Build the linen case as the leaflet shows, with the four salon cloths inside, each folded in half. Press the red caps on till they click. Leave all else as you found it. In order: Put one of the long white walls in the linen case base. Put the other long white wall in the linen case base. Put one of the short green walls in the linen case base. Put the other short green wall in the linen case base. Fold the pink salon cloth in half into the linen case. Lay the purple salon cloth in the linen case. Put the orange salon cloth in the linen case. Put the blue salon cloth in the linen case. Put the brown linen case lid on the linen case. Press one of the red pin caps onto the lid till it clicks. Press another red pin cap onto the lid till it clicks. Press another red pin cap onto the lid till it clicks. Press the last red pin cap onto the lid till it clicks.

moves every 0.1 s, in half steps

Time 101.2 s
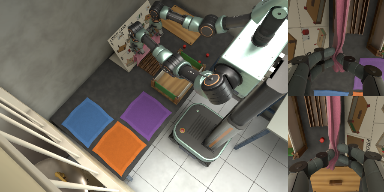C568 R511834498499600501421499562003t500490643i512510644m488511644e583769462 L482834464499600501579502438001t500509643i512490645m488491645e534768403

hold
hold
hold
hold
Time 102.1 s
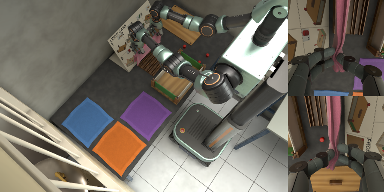C568 R511834499499600501422499562003t500490643i512510644m488511644e583769462 L482834465499600501579502438001t500509643i512490645m488491645e535768403

R518504491494500503500 L517504489505500494500
R527508487488500505500 L525508482507500490500
R532510485486500506500 L533510479509502487500
R535512484483500507500 L536512478510502485500
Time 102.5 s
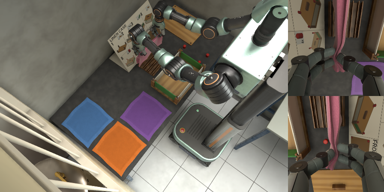C568 R516836497496600494422501562003t500490643i512510644m488511644e588774461 L487836462505600506578499438001t500509643i512490645m488491645e537774399

R536514483483500507500 L536514478510502485500
R535514484483500507500 L534514477510500485500
R536514483483500507500 L534514477510502485500
R534514482486500506500 L533514476509502487500
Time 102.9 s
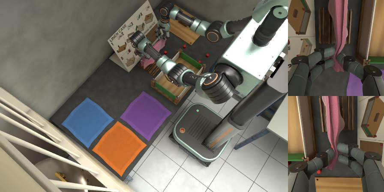C568 R522839494491598482422504562003t500490643i512510644m488510644e595781461 L494839458516598513577496437001t500509643i512491645m488491645e541780393

R533516479486500506500 L531516475508500488500
R533518476487498507500 L530518473508500488500
R530518477490498506500 L529518475508500488500
R530518477490500506500 L529518475509502491500
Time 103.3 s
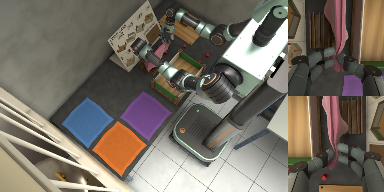C568 R529843489487596474421506561003t500490643i512510644m488510644e602787459 L500843454524595519577493436001t500509643i512491645m488491645e544786387

R530518477488500505500 L529518475509502491500
R533518476488498505500 L529518475507500490500i500516493
R533518476488498505500 L529518475507500490500
R531516475491500504500 L530516473506500492500
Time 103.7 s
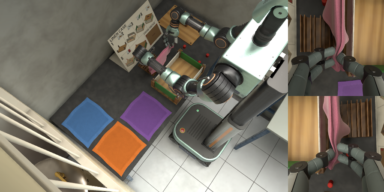C568 R535847484484593466420508560003t500490643i512510644m488510644e609791457 L506847449530592524576492435001t500509643i512491645m488491645e548790381

R531514475494500503500 L532514474505500494500
R533512475495500504500 L533514472505500496500
R533512475 L533514472
R533512475496500503500 L532512474504500497500
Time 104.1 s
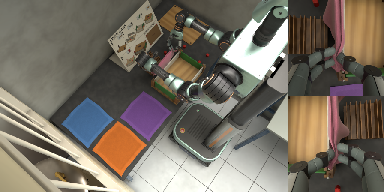C568 R541850479481591463420508560003t500490643i512510644m488510644e616794453 L512850444532591527576492435001t500510643i512491645m488491645e554794376

R533514475496500503500 L532512474
R533514475496500503500 L530512473504500497500
R532512474496500503500 L532512474504500497500
R531514475 L529514475
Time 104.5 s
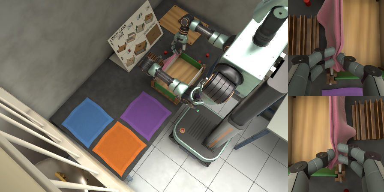C568 R547853474479590461420508560003t500490643i512510644m488510644e623797449 L519853439534589529576492435001t500510643i512491645m488491645e560797370

R530518477 L529518475501502498500
R529520475499498502500 L531520475
R529520475 L531520475501500498500
R531520475 L528520476
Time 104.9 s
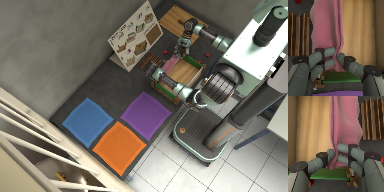C568 R553857469479589460420508559003t500490643i512510644m488510644e628799444 L525857434535589530575492435001t500510643i512491645m488491645e565798366

R529518479 L528518476
R524516481498500499500 L524516479
R518510487 L518510487
R511504492 L508506493
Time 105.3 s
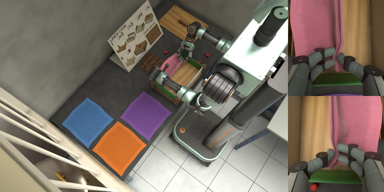C568 R558861466479589459420508559003t500490643i512510644m488510644e632800441 L529861430535589530575492435001t500510643i512491645m488491645e570799362

R504500497
hold
hold
hold
